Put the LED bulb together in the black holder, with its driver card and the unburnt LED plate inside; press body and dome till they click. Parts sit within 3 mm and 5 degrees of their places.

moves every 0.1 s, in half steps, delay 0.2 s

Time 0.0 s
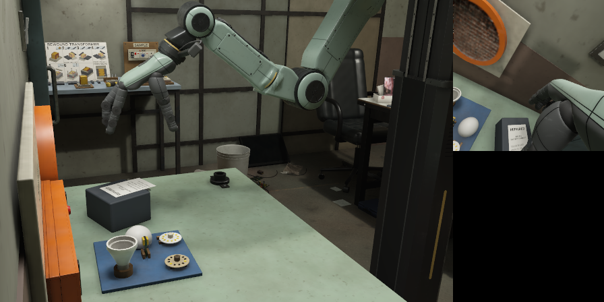C517 R453566495500600500401500484115t519487648i527625649m505626650r484626645e549550537

hold
B495500504
B483500512
B470499522
B463499529
R512492498 B464499527
B473499520
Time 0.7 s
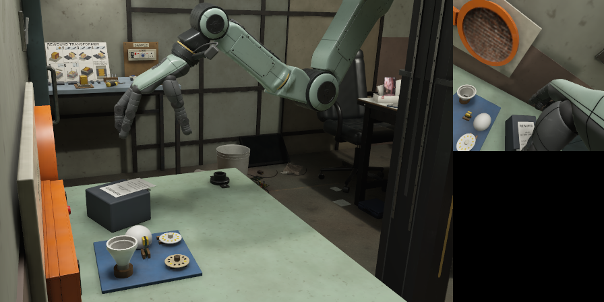C517 R468566487500600500402500478115t519487648i527625649m505626650r484626645e562550535

R491506502 B487500509
hold
hold
hold
hold
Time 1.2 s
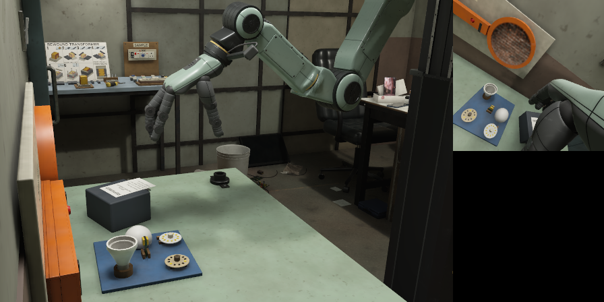C517 R477566483500600500403500474115t519487648i527625649m505626650r484626645e571550534

hold
hold
hold
hold
hold
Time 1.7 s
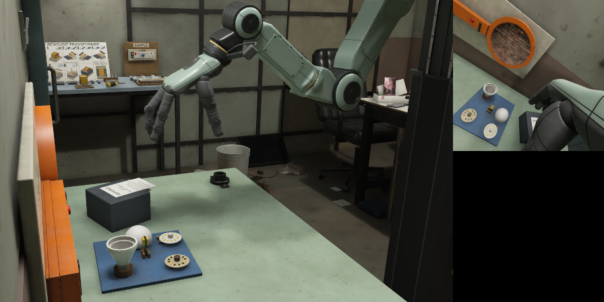C517 R478566483500600500403500474115t519487648i527625649m505626650r484626645e571550534

hold
R500506500e500508500
R498522501e500522500
R500536500e500536500
R500546500e503542500
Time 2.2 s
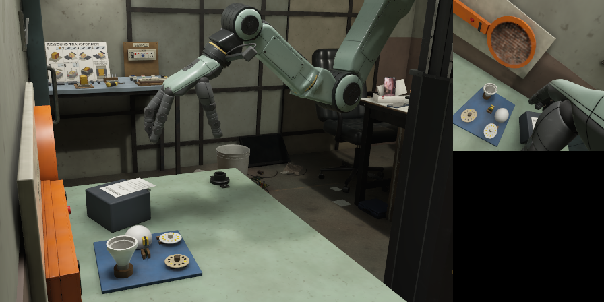C517 R478568483500600500403500474115t519487648i527625649m505626650r484626645e571552534

R500552500e504544502
R500548500e504542502
R500540500e501540502
R500536500e500538500
R500536500e500538500
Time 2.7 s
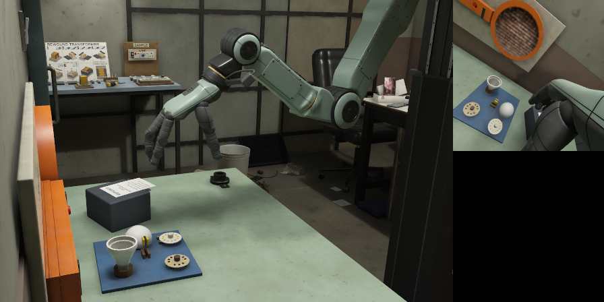C517 R478581483500600500403500474115t519487648i527625649m505626650r484626645e571564535

R500536500e500538500
R500536500e500538500
R500530500e496536498
R500516500e495526497
hold
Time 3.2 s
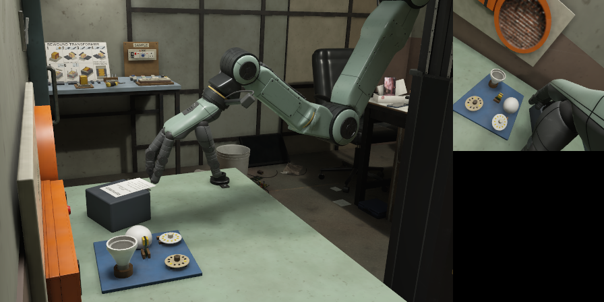C517 R478591483500600500403500474115t519487648i527625649m505626650r484626645e571574535

hold
hold
hold
hold
Ri499500500m500497500
Ri497500500m500477497r500485501
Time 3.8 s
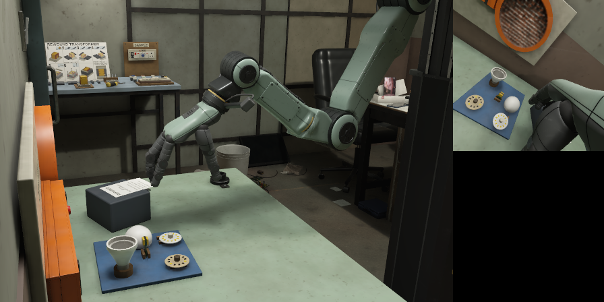C517 R478591483500600500403500474115t519487648i527625649m505626650r484626645e570576534

Ri495500500m501444479r500454492
Ri494500499m502434451r502427462
Rm502453446r503439441
Ri497502499m502481461r503469447
hold
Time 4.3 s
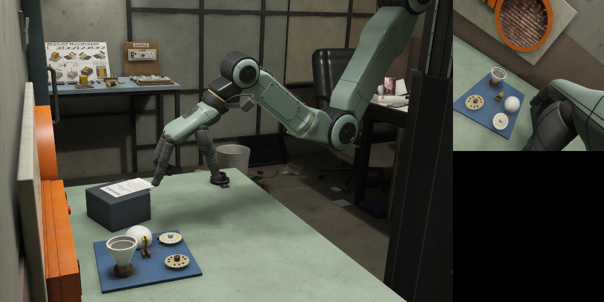C517 R478591483500600500403500474083t519487648i521621650m507556606r485554612e570576534

Rr500499491
Rt500501500i500499500r500501495
R497500497497502500500t500504501i500494501m500500499r500501496
R492500491496504501500t500507501i500491501
R486500483493508501500t500509501i500490501
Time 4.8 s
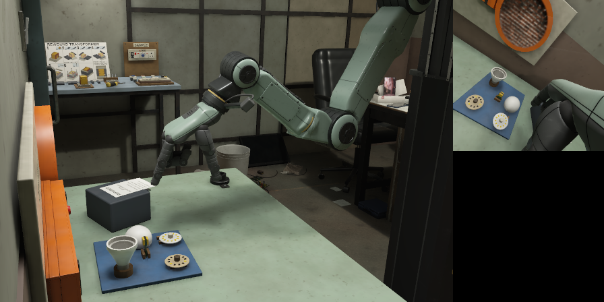C517 R478591483500600499403500475080t520488648i520622649m508552590r487548581e570576534

R481502474489514499500t500511500i500490500
R475504466484518500500t500511500i500490500
R469504459480522501500t500511500i500490500
R465502454478524502500t500506500i500495500
R464502452478524502500t500505500i500496500
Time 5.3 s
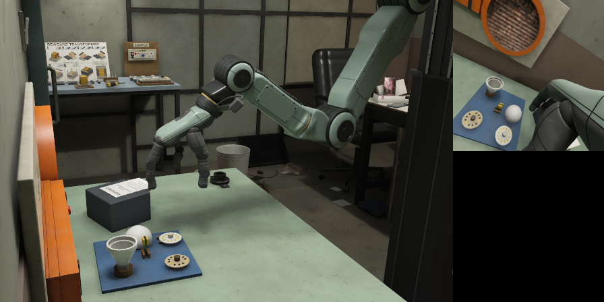C517 R472592474499599487401498489056t520504649i520606650m508552590r487549580e567573531

R465502451477524501500t500501500
R465504451477526501500t500512500i501487500m500500498r500500498
R464504452478526502500t500501500i500499500m499500500r500499500
R466504453478524502500t500501500m500500501r500500501
R470510457480522501500i499506500m500500501r500500501
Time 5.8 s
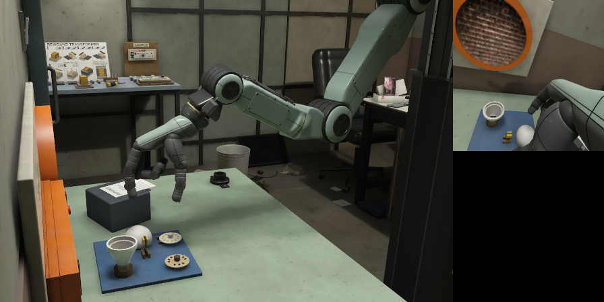C517 R461593460494594468401498514041t520514649i520595650m508552589r487548579e563567525

R474518462483518501500
R484522471491510502500
R493520482497504503500
R498514491
hold
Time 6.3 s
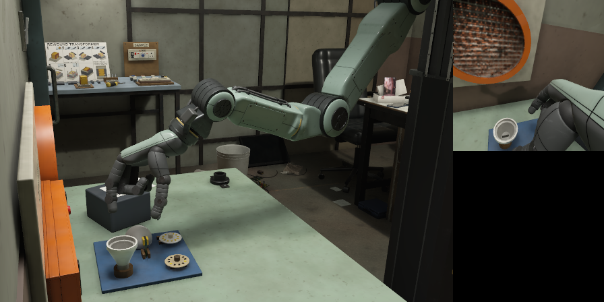C517 R455597450488590458404500527047t520511649i519601650m508552590r487548580e560563521

hold
R496504493
R493510485
R490516475
R487524469499500498500
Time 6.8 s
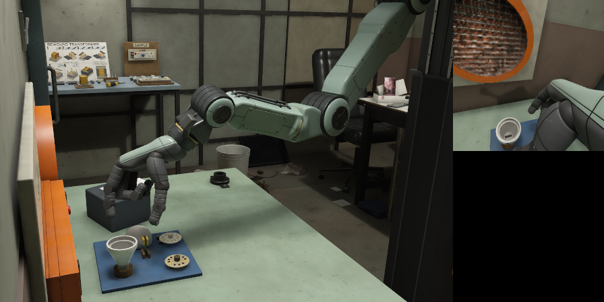C517 R454599448488590458404500527047t520511649i519601650m508552590r487548580e560562519

R489530470
R490534475
R495528481
R498518488
R500510497
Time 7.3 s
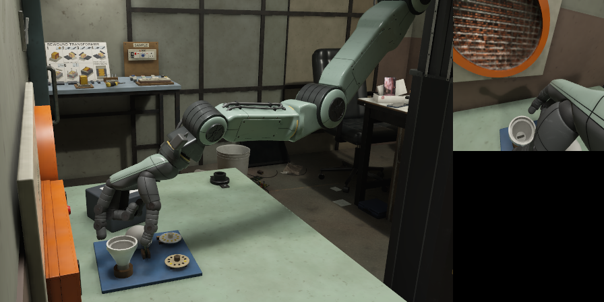C517 R452607441489590457404501527047t520511649i519601650m508552590r487548580e556556514

R500502500
hold
R500500500
Rt499502500i500498500
Rt499506500i500495500
hold
Rt500505500i500495500
Rt500504500i500495500
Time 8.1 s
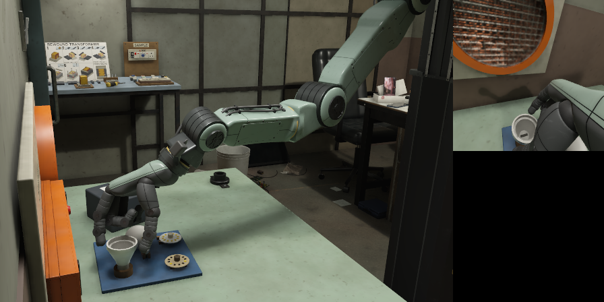C517 R452608440489590457404500527043t519514649i519598650m508552590r487548580e556556514

Rt500504500i500495500
Rt500504500i500495500
Rt500504500i500495500
Rt501505499i501494499
Rt502519497i503481497m500500497r500500497
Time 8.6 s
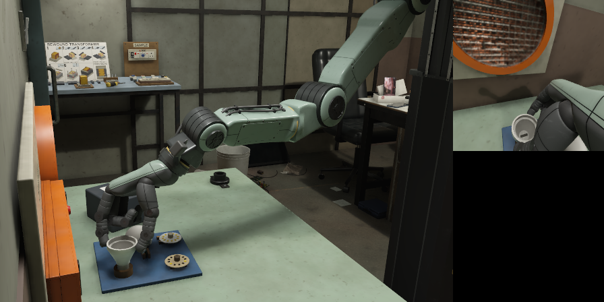C517 R452608440489590457404500527034t519519649i519592650m508552590r487548580e556556514

Rt503532492i504469492m500500496r500500496
Rt503535491i505466491
R500498500t503536491i505465490m500500496r500500496
R500488500i505464490m500500496
R500476500m500500496r500500497
R500468500m500500496r500501497
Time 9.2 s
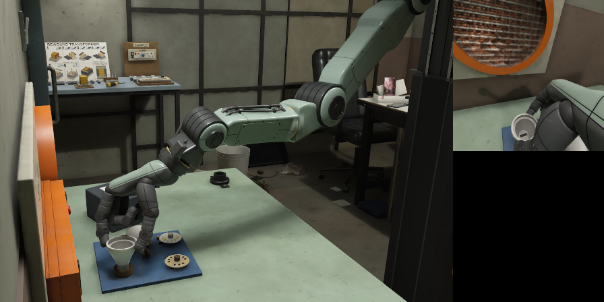C517 R452607440489590457404500527031t519521649i521590650m508552584r487548574e556556514

R500460500
R500444503t503536490i505465490m500500496r500501497
R501430507
R510436531m500501497r500501497
R520452556500500500500
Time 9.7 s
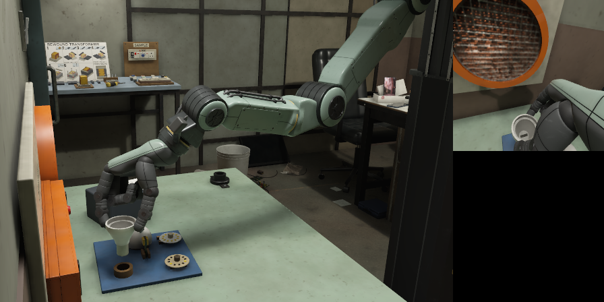C517 R452593441488590457404500527031t519521649i520590650m508552578r487550570e556555514

R528472578
R532490593m500501499r500501499
R536502600
R535502603
R535502603502498499500
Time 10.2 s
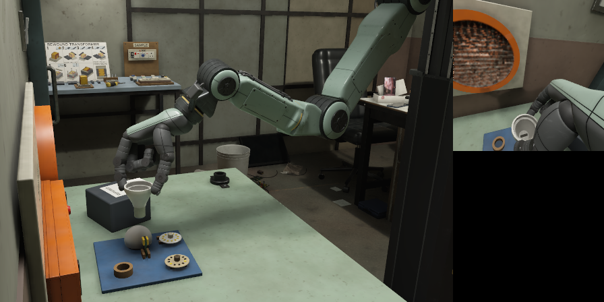C517 R459586463488589457404500527032t519521648i520590650m508554576r487551568e563569527

R537504602
R537504602
R535504603
R535502603500498497500
R535502603
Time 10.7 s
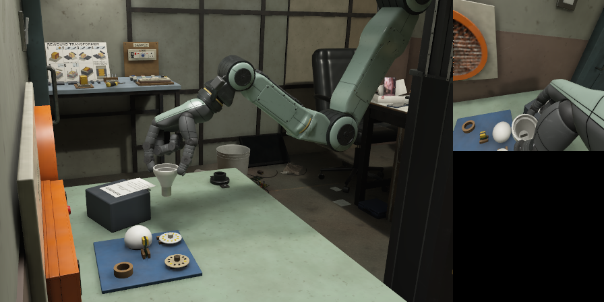C517 R469586491488590457404500526032t519521648i520590650m508554576r487551568e574580543

R535502603
R535504603
R535502603
R535502603500498500500
R535502603
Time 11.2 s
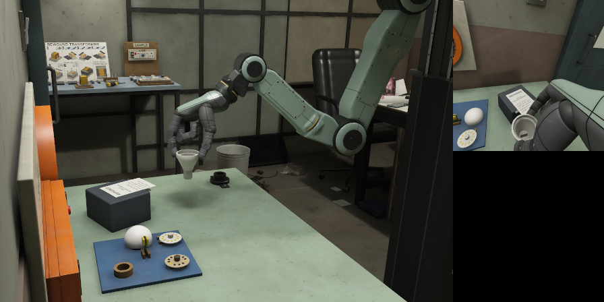C517 R479586519489590457403500526032t519521648i520590650m508554576r487551568e585586555

R535502603
R536502600
R537502602
R535502603502498499500
R534502601
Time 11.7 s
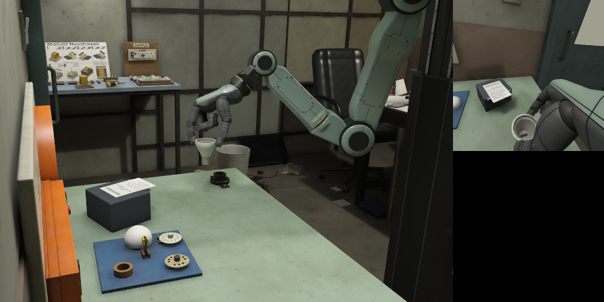C517 R489586547489589456403500525032t519521648i520590650m508554576r487551568e595588564

R532514590
R527532574
R517546546
R505552519
R500548503
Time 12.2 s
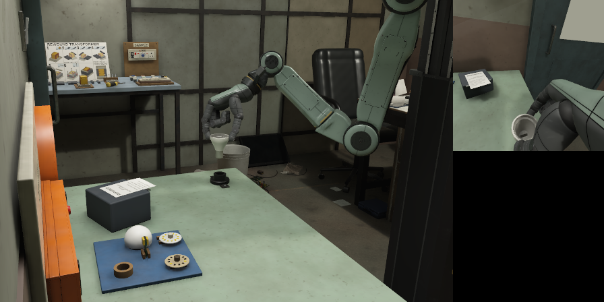C517 R497592569490589456403500524032t519521648i520590650m508554576r487551568e602590567

R499536498
R502522499
hold
hold
hold
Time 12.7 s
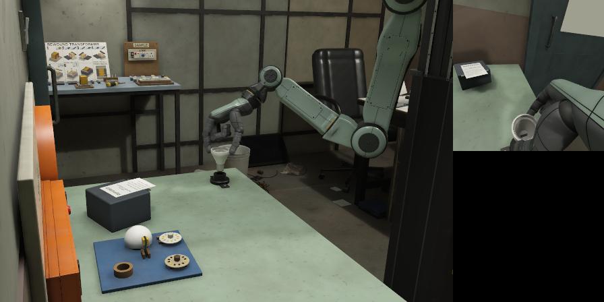C517 R497601570490590457403500524032t519521648i520590650m508554576r487551568e606590566

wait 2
R500502500
R499506498
R499508498500498500500
R500508500
R500506500
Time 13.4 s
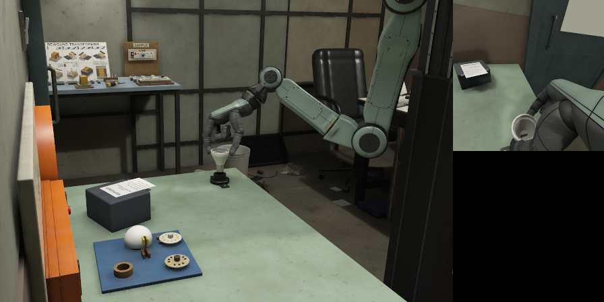C517 R497602569490590457403500523032t519521648i520590650m508554576r487551568e606590566

R500506500
R500506500
R500508500
R500508500
R500510500
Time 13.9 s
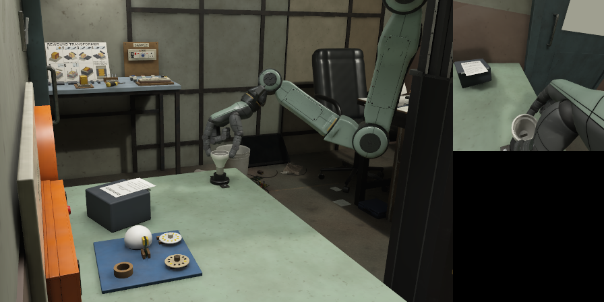C517 R497604569490590457403500523032t519521648i520590650m508554576r487551568e607590565

R500512500
R502512499
R502508499
hold
hold
